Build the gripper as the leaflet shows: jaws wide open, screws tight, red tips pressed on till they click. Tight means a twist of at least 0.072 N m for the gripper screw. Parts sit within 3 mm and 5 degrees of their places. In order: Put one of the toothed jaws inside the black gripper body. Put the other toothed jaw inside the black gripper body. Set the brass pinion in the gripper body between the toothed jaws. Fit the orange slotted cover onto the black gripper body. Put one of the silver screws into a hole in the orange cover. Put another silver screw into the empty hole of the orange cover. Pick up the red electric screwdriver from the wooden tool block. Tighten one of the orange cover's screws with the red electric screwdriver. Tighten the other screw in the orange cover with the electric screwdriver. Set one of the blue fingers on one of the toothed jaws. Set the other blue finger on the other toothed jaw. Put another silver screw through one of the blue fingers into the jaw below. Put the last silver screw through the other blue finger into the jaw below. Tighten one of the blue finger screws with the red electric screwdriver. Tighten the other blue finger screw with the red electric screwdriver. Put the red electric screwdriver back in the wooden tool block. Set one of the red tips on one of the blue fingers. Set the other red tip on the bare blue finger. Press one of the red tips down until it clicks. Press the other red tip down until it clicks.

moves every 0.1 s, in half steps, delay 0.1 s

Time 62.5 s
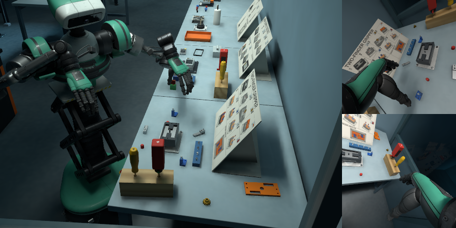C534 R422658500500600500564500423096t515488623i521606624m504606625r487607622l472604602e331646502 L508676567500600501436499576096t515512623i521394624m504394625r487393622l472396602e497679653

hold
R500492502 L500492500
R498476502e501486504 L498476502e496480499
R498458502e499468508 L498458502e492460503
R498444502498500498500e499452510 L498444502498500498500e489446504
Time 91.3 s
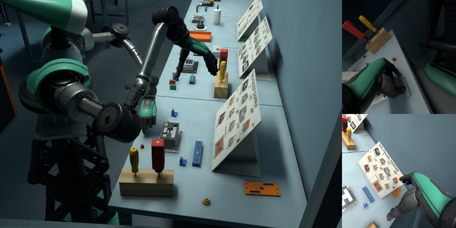C534 R521615483500600500596500529096t515488623i521606624m504606625r487607622l472604602e467623420 L471715539501600500508500600017t515477624i515434626m507457574r490460566l479461559e435636629

Lt500494500i500499500
Lt500494500i500498501
Lt500493499
Lt500493499
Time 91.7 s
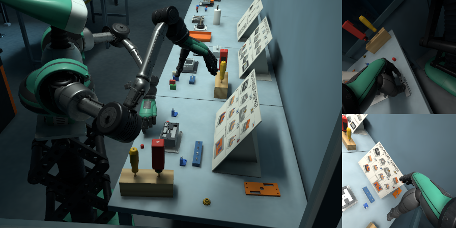C534 R521615483500600500596500529096t515488623i521606624m504606625r487607622l472604602e467623420 L471715539501600500508500600014t515473625i515431626m507457574r490460566l479461559e435636629

Lt501494500
Ll500500497
hold
Lt500497499
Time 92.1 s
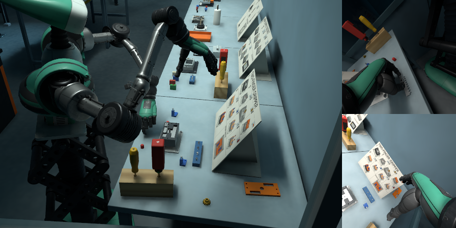C534 R521615483500600500596500529096t515488623i521606624m504606625r487607622l472604602e467623420 L471715539501600500508500600010t515469625i515431626m507457574r490460566l478461558e435636629

Ll501501498
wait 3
Ll500500499
hold
hold
L498488500e502488500
L500470498
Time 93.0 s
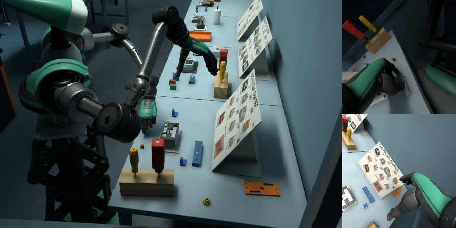C534 R521615483500600500596500529096t515488623i521606624m504606625r487607622l472604602e467623420 L471715539501600500508500600009t515468624i515430626m507457574r490460566l479462554e435637629

L507446493500502500500
L514430488
L525416479500504500500e516464484
L537414471500504500500
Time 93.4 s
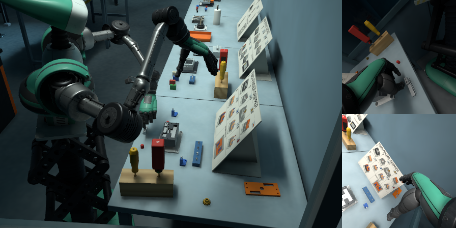C534 R521615483500600500596500529096t515488623i521606624m504606625r487607622l472604602e468623420 L473706538501600499509500600008t515466624i515431626m507457574r490460566l479462554e435632629

L552426459500506500500
L562448450
L573472444500504502500
L582490439500504500500e553506417
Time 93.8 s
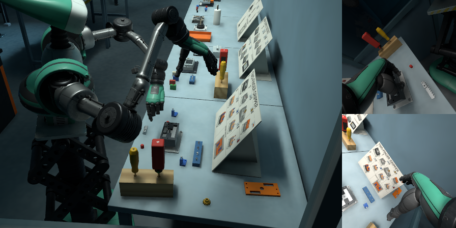C534 R521615483500600500596500529096t515488623i521606624m504606625r487607622l472604602e467623420 L483691531500600499512500599007t515466624i515431626m507457574r490460566l479462554e442627622

L584506436500506498500e550514406
L580516439e544520403
L557528456500502498500e527526429
L532534476500502498500e515522456
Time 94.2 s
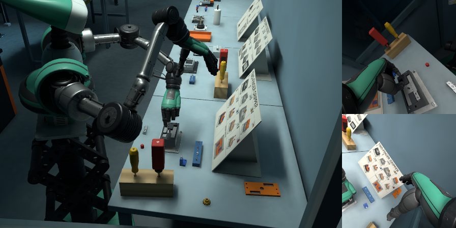C534 R521615483500600500596500529096t515488623i521606624m504606625r487607622l472604602e467623420 L499691518500600500515500599007t515466624i515431626m507457574r490460566l479462554e452630603

L513526494
hold
hold
hold
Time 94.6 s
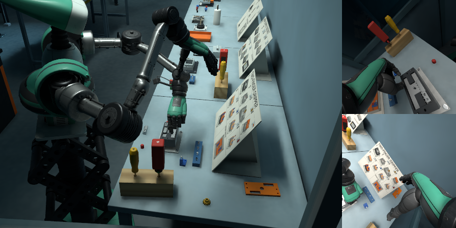C534 R521615483500600500596500529096t515488623i521606624m504606625r487607622l472604602e468623420 L504696515500600500516500599007t515466624i515431626m507457574r490460566l479462554e454633597

hold
hold
hold
L498486500
L498476500
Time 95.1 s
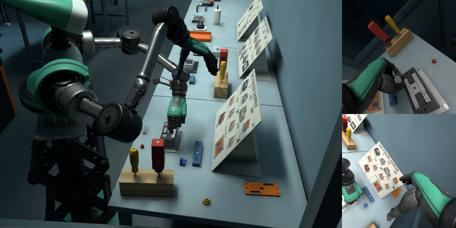C534 R521615483500600500596500529096t515488623i521606624m504606625r487607622l472604602e468623420 L504696515501600500516500599007t515466624i515431626m507457574r490460566l479462554e454633597

L500480500
hold
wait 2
Lt500510500i500499499l500500503
Lt500516500i500494499
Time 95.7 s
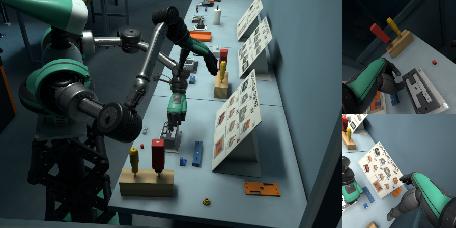C534 R521615483500600500596500529096t515488623i521606624m504606625r487607622l472604602e468623420 L504693515501600500516500599007t515466624i515431626m507457574r490460566l479462554e454632598

Lt500520501i499488500
Lt500520500i499484500l500500502
Lt500518500i500482500
Lt501516500i501485500l500499501
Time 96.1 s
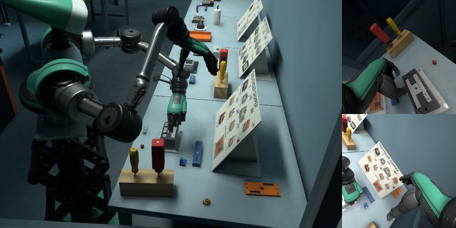C534 R521615483500600500596500529096t515488623i521606624m504606625r487607622l472604602e468623420 L504693515501600500516500599033t515486625i515420626m507457574r490460566l479462557e454632598

Lt501515500i501486500l500499501
Lt500513499i500489499
Lt500509499
Lt500507498i500494498
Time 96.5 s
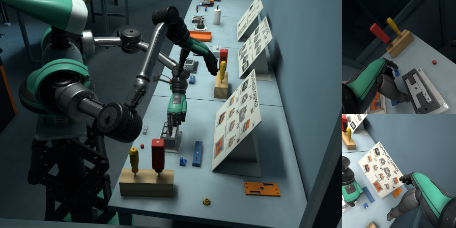C534 R521615483500600500596500529096t515488623i521606624m504606625r487607622l472604602e468623420 L504693515501600500516500599062t515506624i515400625m507457574r490460566l479461559e454632598

L491496507t500493501i500507501
L471490522500498500500t500486501i500514501
L448486541500496500500t500485501i500516501
L427488556500496500500t500489500i500512500e463476586
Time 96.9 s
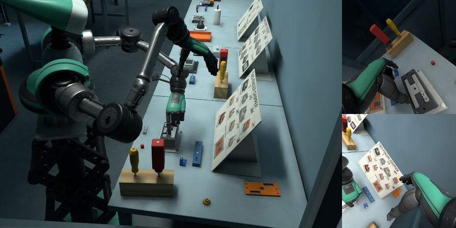C534 R522615482500600500596500529096t515488623i521606624m504606625r487607622l472604602e468623420 L501692517501600500516500599058t515504625i515404625m507457574r490460566l479461559e453631601

L416492564500496500500t500490500i500511500e452476592
L412500566500496502500t500488500i500511500e447482587
L414518562500496502500t500489500i500505500e444494581
L425544556500496502500t500497500i500505500e448506565
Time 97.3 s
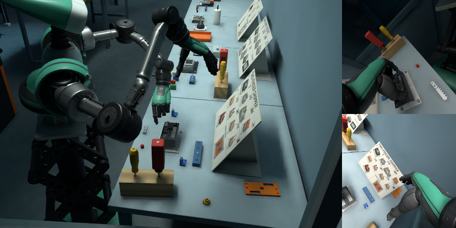C534 R521615483500600500596500529096t515488623i521606624m504606625r487607622l472604602e467623420 L485691529501600500513500599036t515489625i515420626m507457574r490460566l479461559e444627619

L439560546500496502500t500497499i500507499r500500499
L461560529t500502500i500501500r499500500
L480550515502498502500t500499500i500502500
L493526505t500498500i500498500
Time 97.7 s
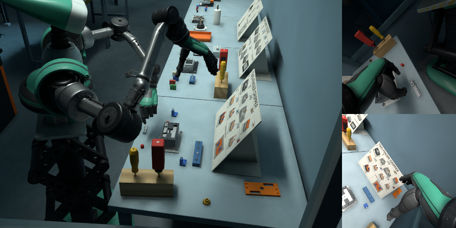C534 R521615483500600500596500529096t515488623i521606624m504606625r487607622l472604602e467623420 L472701538501600499510501599027t515484624i515427625m507457574r490460566l479461559e435629630

hold
Li500499500
hold
hold
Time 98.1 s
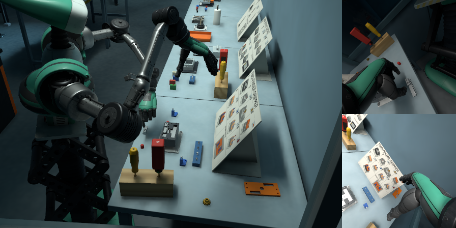C534 R521615483500600500596500529096t515488623i521606624m504606625r487607622l472604602e467623420 L471704539500600500510500600026t515482624i515425625m507457574r490460566l478461559e435631630

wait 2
L500514498
L498528498
L498540498
L498542500
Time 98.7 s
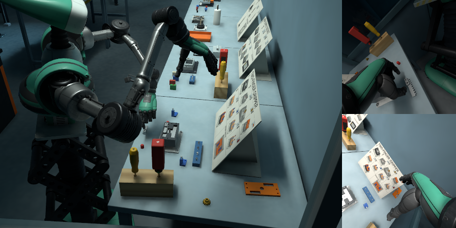C534 R521615483500600500596500529096t515488623i521606624m504606625r487607622l472604602e467623420 L471707538500600500510500600026t515482624i515425625m507457574r490460566l478461559e435632629

L500538500498498500500e503514496
L498530500
L500520500
L500512500
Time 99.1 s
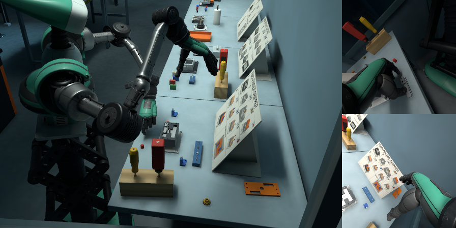C534 R521615483500600500596500529096t515488623i521606624m504606625r487607622l472604602e467623420 L471715538500600499509501600026t515482624i515425625m507457574r490460566l478461559e436636628

hold
hold
Lt499499500
hold
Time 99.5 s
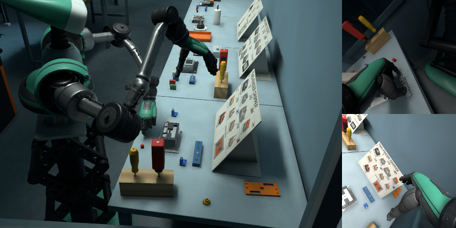C534 R521615483500600500596500529096t515488623i521606624m504606625r487607622l472604602e467623420 L471715538500600500509500600026t516482624i515425625m507457574r490460566l478461559e436636628

hold
L498504502500502500500t499498500i500502500
L497502504t499496500i500505500
L498500502498502502500
Lt500496500i500505500
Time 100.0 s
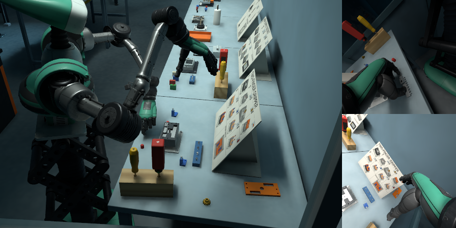C534 R521615483500600500596500529096t515488623i521606624m504606625r487607622l472604602e467623420 L471715538500600501509499600024t515481624i515427625m507457574r490460566l478461559e436636628

Lt500496500i500505500
hold
Lt500496500i500505500
Lt500496500i500505500
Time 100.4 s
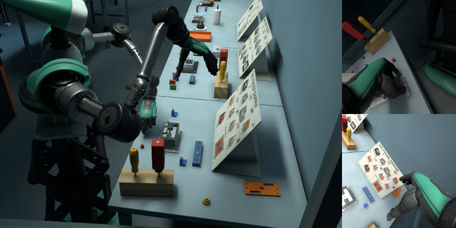C534 R521615483500600500596500529096t515488623i521606624m504606625r487607622l472604602e467623420 L471715538500600500510500600019t515478624i515432625m507457574r490460566l478461559e436636628

Lt500496500i500505500
Lt500495500i499500500
L500502502t500495500i500499500
L500502502t500495500
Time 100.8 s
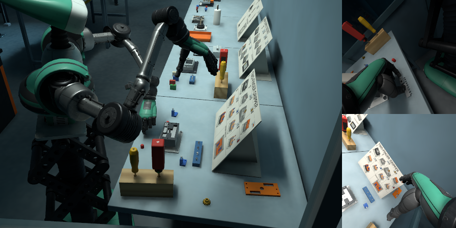C534 R521615483500600500596500529096t515488623i521606624m504606625r487607622l472604602e467623420 L471715538500600500510500600015t515475624i515435626m507457574r490460566l478461559e436636628

Lt500495500
Lt500494500
Lt500494500
Lt500494500
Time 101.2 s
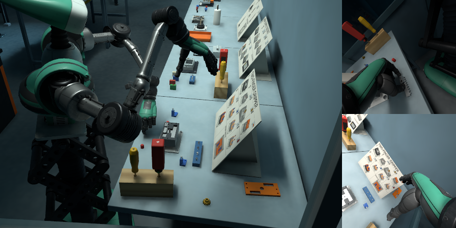C534 R521615483500600500596500529096t515488623i521606624m504606625r487607622l472604602e467623420 L471715539500600500510500600012t515472625i515433626m507457574r490460566l478461559e436636628

Lt500493499
Lt501494498i501507498
L498502500t501490496i501513496m500500497r501500497l501499498
Lt501486495i502518495
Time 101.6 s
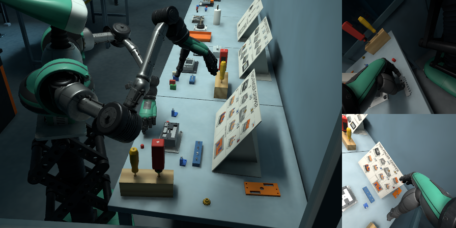C534 R521615483500600500596500529096t515488623i521606624m504606625r487607622l472604602e467623420 L471715539500600500510500600009t515469625i515433626m507457574r490460566l478461559e436636628

L500500500m500500497l501499497
Lm500500497r500500497
Lt502485496m500500497l500500498
Lm500500497r500500497l500500498
hold
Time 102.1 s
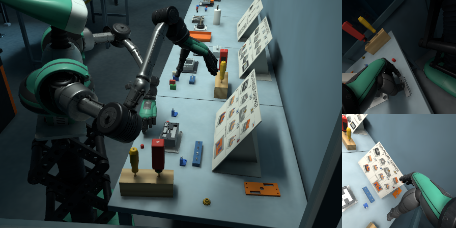C534 R521615483500600500596500529096t515488623i521606624m504606625r487607622l472604602e467623420 L471715539499600500510500600008t515469624i515435626m507456569r490460562l479460556e436636628

Lm500500497r500500497l500499498
hold
hold
Lt501487496m500500498r500499498l501501500
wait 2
Ll501501501
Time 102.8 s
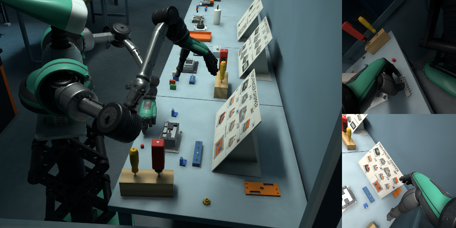C534 R521615483500600500596500529096t515488623i521606624m504606625r487607622l472604602e467623420 L471715539499600500510500600008t515469624i515435626m507456564r491459557l479460553e436636628

Li502515495
Ll501501501
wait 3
L500496500
L500490500
L500478500
L498472500
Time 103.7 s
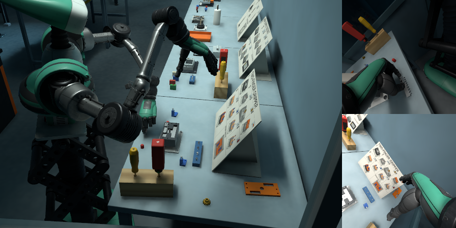C534 R521615483500600500596500529096t515488623i521606624m504606625r487607622l472604602e467623420 L471714539499600500510500600008t515470624i515436625m507456564r491459557l480461554e436636628

L498472500
L498478500
hold
hold
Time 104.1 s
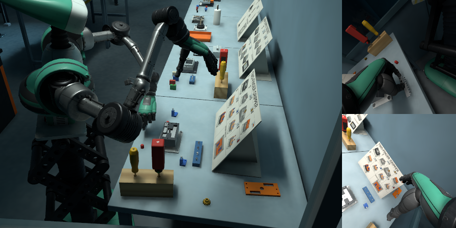C534 R521615483500600500596500529096t515488623i521606624m504606625r487607622l472604602e467623420 L471709538500600500510501600008t515470624i515436625m507456564r491459557l480461554e435634629

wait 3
L500498500
hold
hold
L511470492500502500500
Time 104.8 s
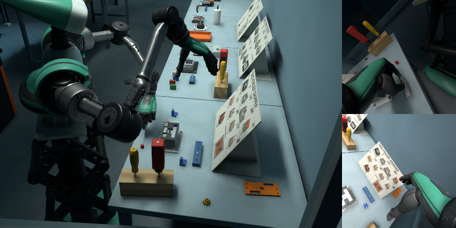C534 R521615483500600500596500529096t515488623i521606624m504606625r487607622l472604602e467623420 L471709538499600500510501600008t515470624i515436625m507456564r491459557l480461554e435634629

L523438483e514472488
L534418475500504500500e521462481
L539422467500504500500
L552438459500504500500
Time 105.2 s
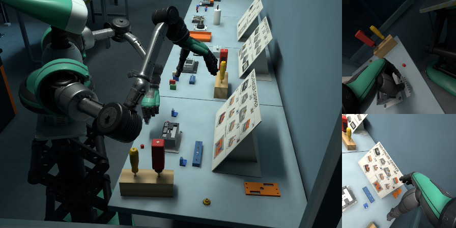C534 R521615483500600500596500529096t515488623i521606624m504606625r487607622l472604602e467623420 L476697535500600499512501599008t515470624i515436625m507456564r491459557l480461554e437629627

L564458451500504500500
L573480444500504500500
L577494441500504500500e551508414
L580508439e546514410
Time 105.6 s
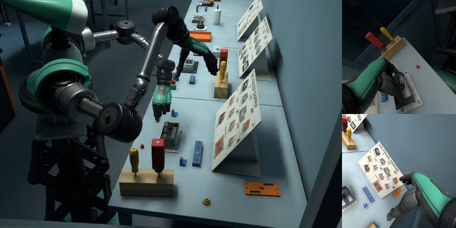C534 R521615483500600500596500529096t515488623i521606624m504606625r487607622l472604602e468623420 L490690525499600500515501599008t515470624i515436625m507456564r491459557l480461554e446628616

L577516443500502498500e538520408
L552528459500502498500e524526431
L527532480e509522463
L509524495e502514488
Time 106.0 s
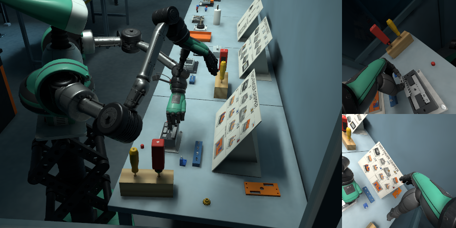C534 R522615482500600500596500529096t515488623i521606624m504606625r487607622l472604602e468623420 L503694515499600500517500599008t515470624i515436625m507456564r491459557l480461554e454632598

L502508502e500504500
Le500500502
hold
hold
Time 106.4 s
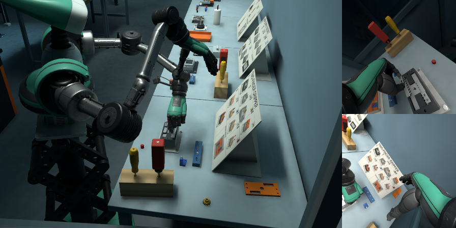C534 R521615483500600500596500529096t515488623i521606624m504606625r487607622l472604602e467623420 L503696515500600500517500599008t515470624i515436625m507456564r491459557l480461554e454634597

hold
hold
hold
L502502500501500508500
L506504499504500515500
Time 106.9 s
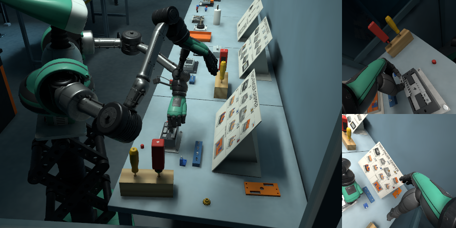C534 R521615483500600500596500529096t515488623i521606624m504606625r487607622l472604602e467623420 L503696515499600500516500599008t515470624i515436625m507456564r491459557l480461554e454634597

L508506497507500523500
L510506499508500527500
L510508499510500530500
L510510499510500528500
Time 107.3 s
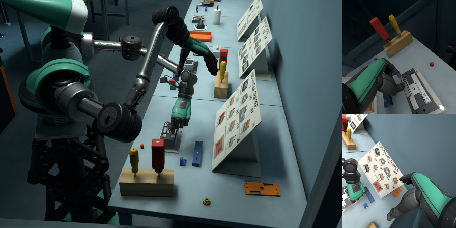C534 R522615483500600500596500529096t515488623i521606624m504606625r487607622l472604602e467623420 L505697515482598504516499599008t515470624i515436625m507456564r491459557l480461554e456636588

L508510499509500524500
L504512499505500519500
L504510499504500511500
L504510499
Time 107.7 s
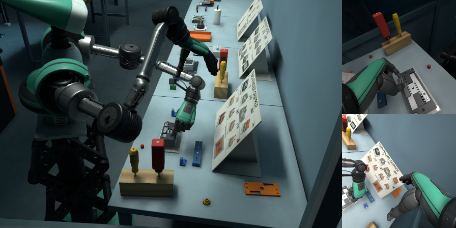C534 R522615483500600500596500529096t515488623i521606624m504606625r487607622l472604602e467623420 L505699515467594509517497599008t514470624i515436625m507456564r491459557l480461554e456639571

L504506501501500494500
L502502500498500486500
L497498504497498477500e508500596
L492498503496498473500
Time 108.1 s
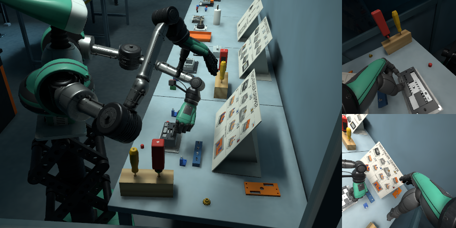C534 R521615482500600500596500529096t515488623i521606624m504606625r487607622l472604602e467623420 L506701514472596509517496599008t515470624i515436625m507456564r491459557l480461554e455640570

L491498505494500471500
L492498503494500471500
L492498501495500477500
L494498501496500483500
